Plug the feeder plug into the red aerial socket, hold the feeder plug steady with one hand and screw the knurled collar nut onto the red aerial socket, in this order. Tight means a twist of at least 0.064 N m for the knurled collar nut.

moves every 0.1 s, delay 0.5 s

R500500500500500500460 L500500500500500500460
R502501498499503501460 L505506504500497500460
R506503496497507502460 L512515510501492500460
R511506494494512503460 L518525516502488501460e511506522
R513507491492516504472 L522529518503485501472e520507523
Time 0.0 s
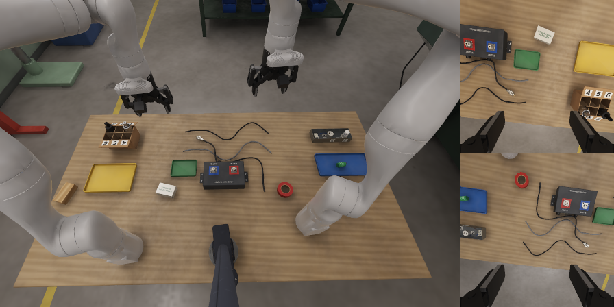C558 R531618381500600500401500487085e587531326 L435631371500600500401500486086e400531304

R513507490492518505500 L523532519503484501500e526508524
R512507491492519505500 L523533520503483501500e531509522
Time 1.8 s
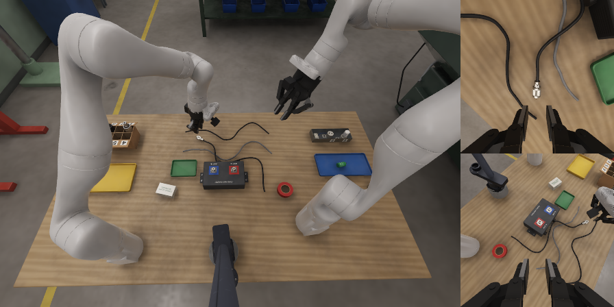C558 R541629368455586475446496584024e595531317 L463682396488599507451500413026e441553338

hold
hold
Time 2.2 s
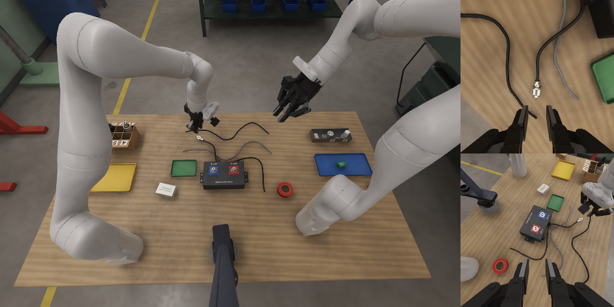C558 R540630367448582477460500592024e596531316 L463681396488599507451500413026e441553338

L511522494500503500500
L512531491500504500500
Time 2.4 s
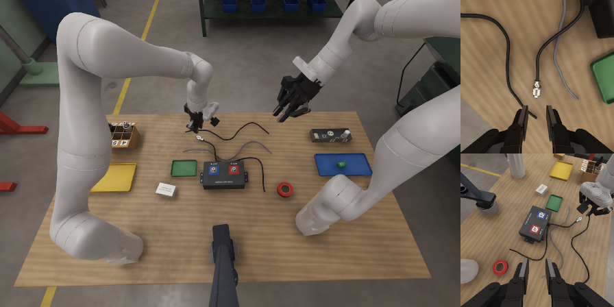C558 R539630367447582478461500592024e596531315 L463681396488599507451500413026e441553338

L509531494500504500500
L506528495
L503521498
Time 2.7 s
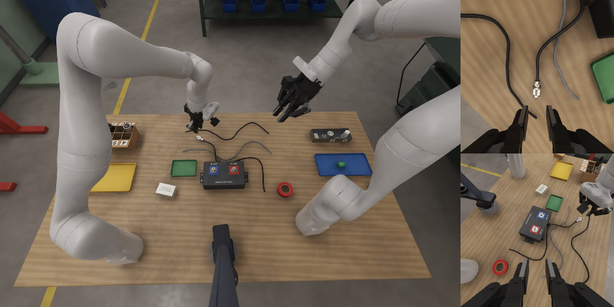C558 R539630367447582478461500592024e595531315 L463681396488599507451500413026e441553338

L502512500
L501508500
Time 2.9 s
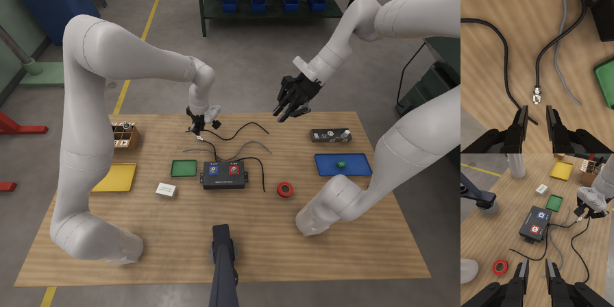C558 R539630367447582478461500592024e595531315 L465686394488599507449500414026e443555339

hold
L499501500
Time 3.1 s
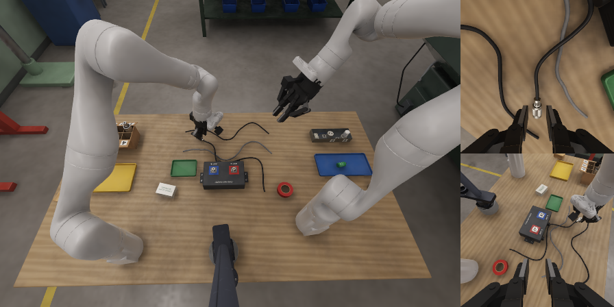C558 R539630367447582478461500592024e595531315 L467693393488599507446500416026e445558341

hold
hold
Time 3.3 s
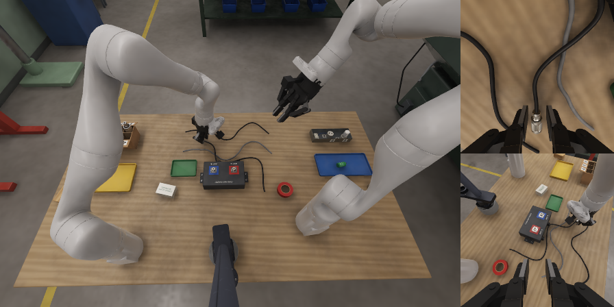C558 R539630367447582478461500592024e595531315 L468698392488599507446499416026e447561343

L499501500500500500474
hold
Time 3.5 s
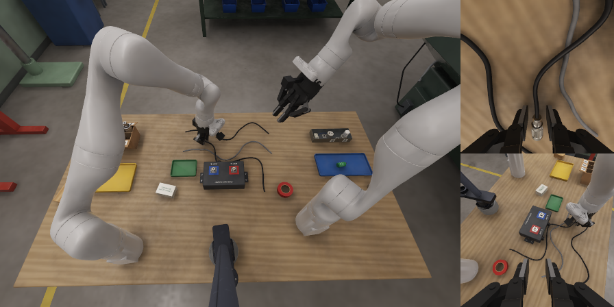C558 R539630367447582478461500592024e595531315 L469700392488599507446500416026e448562344

hold
hold
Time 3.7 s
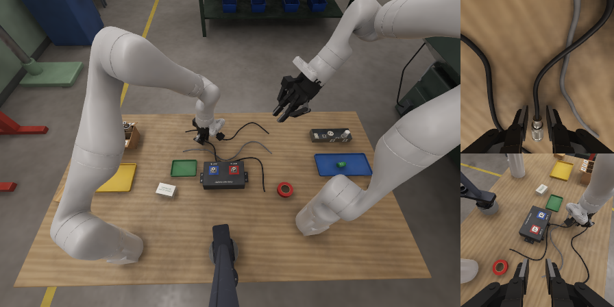C558 R539630367447582478461500592024e595531315 L469700392488599507446500416026e448562344

hold
hold
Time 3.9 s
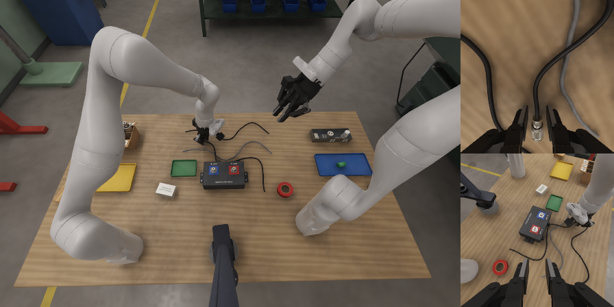C558 R539630367447582478461500592024e595531315 L468700392488599507446500416026e448562344

hold
hold
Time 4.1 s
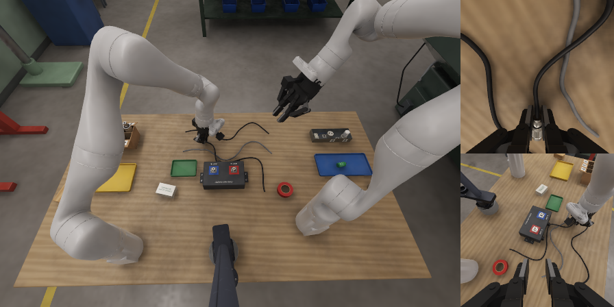C558 R539630367447582478461500592024e595531315 L468700392489599507446500416012e447562344

L500492504
L500480508
L501466510499500498500
L502460506497500495500
L504455501495499492500e474481491
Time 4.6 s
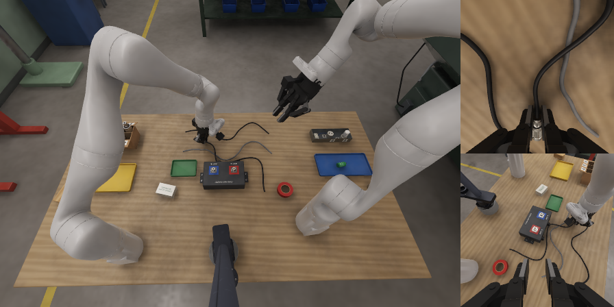C558 R539630367447582478461500592024e595531315 L468700392488599507446500416011e448562344

L507452495494499490500e472481490
L512452488493499487500
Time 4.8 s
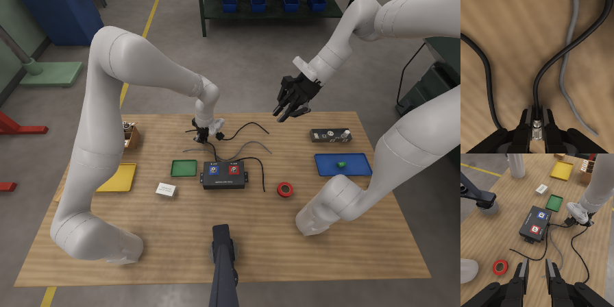C558 R539630367447582478461500592024e595531315 L468699393488599507446500416011e447561344

L514454482492499485500
L518458475490498482500
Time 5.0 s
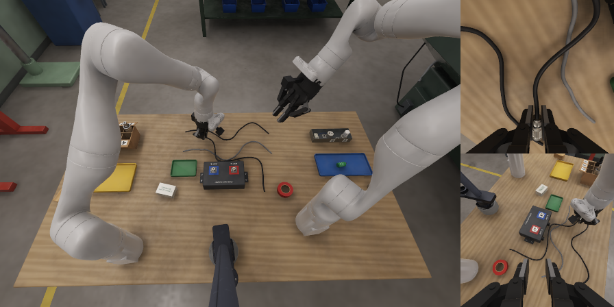C558 R539630367447582478461500592024e595531315 L468692395489599507446500416011e444559342

L521462469489497480500
L523471465489497479500
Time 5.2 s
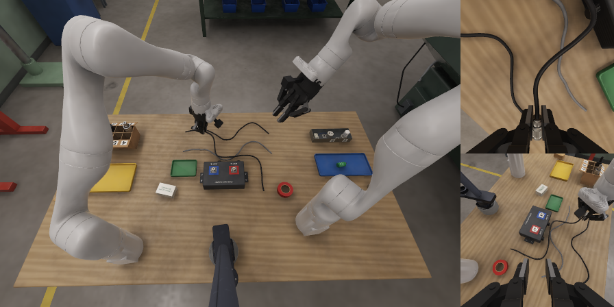C558 R539630367447582478461500592024e595531315 L469682395495600504446500416011e438554340

L524478465490496478500
L523487465489496477500
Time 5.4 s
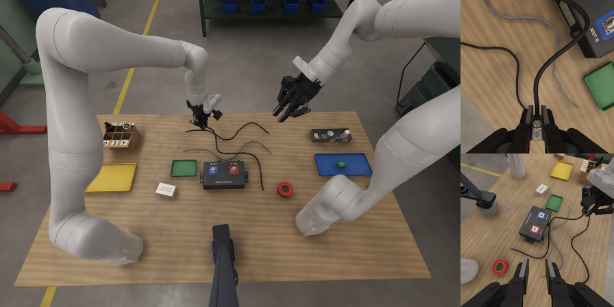C558 R539630367447582478461500592024e595531315 L471671393504600499447501415011e431550338

L522492467489496476500
L520498470490495477500e468508510
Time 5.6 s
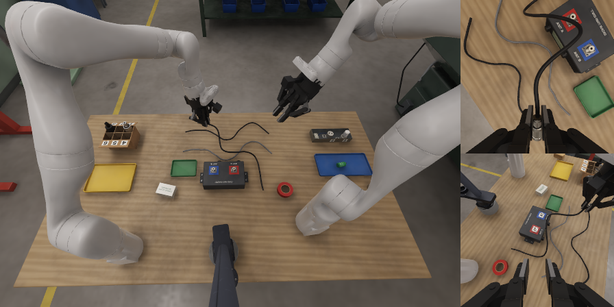C558 R539630367447582478461500592024e595531315 L475662388517598493448503414011e424546335

L518502473490495477500e468514517
L517508475490495477500e459526529
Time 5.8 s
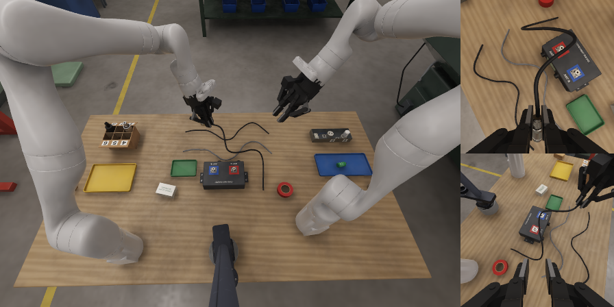C558 R539630367447582478461500592024e595531315 L480655380531594486451504413011e417544333

R499501499499500501500 L515512478490494477500e445543540
R496508497498500503500 L513514481490494478500e436561547
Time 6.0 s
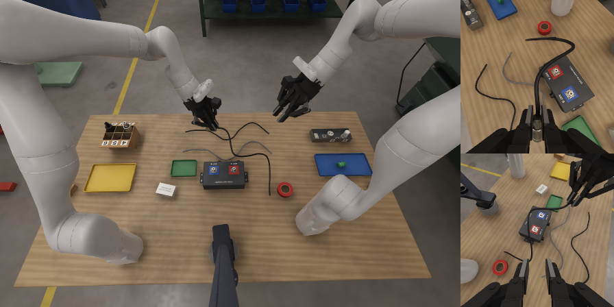C558 R539630367447582478461500592024e596531315 L485652373546586481454505411011e410543332

R493516496498500505500 L511515485491494479500e435576547
R490522494497500508500 L509516487492494480500
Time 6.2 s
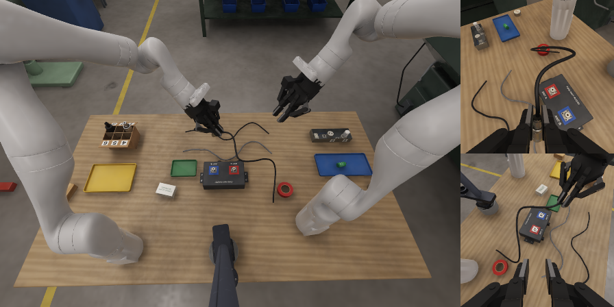C558 R539630367447582478461500592024e596531315 L489651366561576477458506409011e404544333

R489525492496500510500 L507518488492494481500
R488529492495500511500 L506520490492495483500
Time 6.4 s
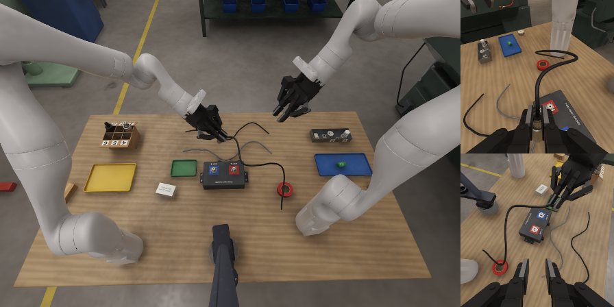C558 R539630367447582478461500592024e595531315 L493653361573563474462506408011e396549339

R486531491495500512500 L506523491494497488500
R487530491495501511500 L505522493497498493500
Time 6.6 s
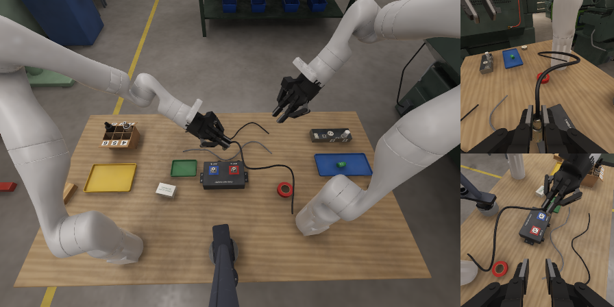C558 R539631367446581477461500592024e597531317 L496656356583548473467504406011e383561349

R490523493497501509500 L503519495
R494514496498500506500 L501513497
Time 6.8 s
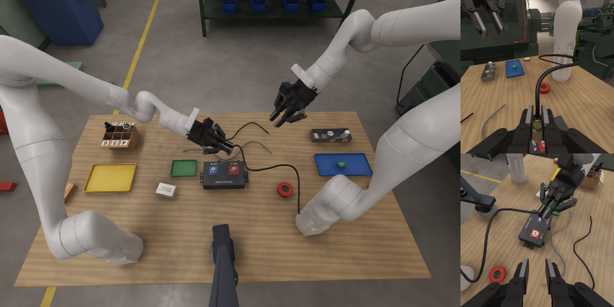C558 R536636366441577475461500592024e602533321 L499659354590534474471503404011e371578358

R497506498 L501507498
L500502500
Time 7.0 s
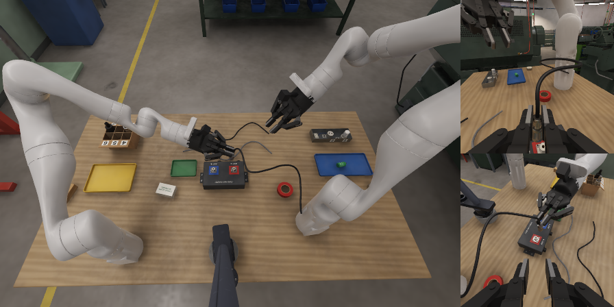C558 R534643364435571472461500592024e609538328 L500663352595521476476501403011e362599364

hold
R501500501
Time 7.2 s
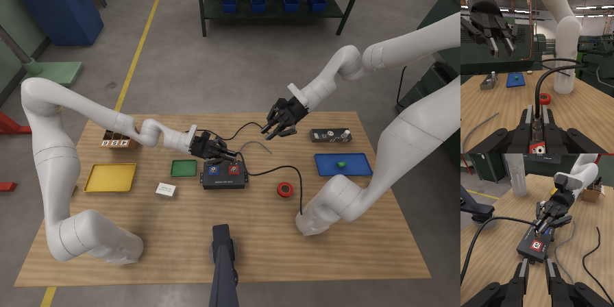C558 R531649362429563469461501592024e616545337 L501668350596515477477500403011e359612366

hold
hold
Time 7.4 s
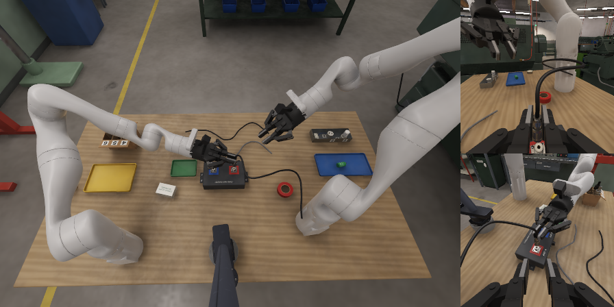C558 R529653361426559468461500592024e621549342 L501671349596514478477500403011e359617367

R501500501
hold
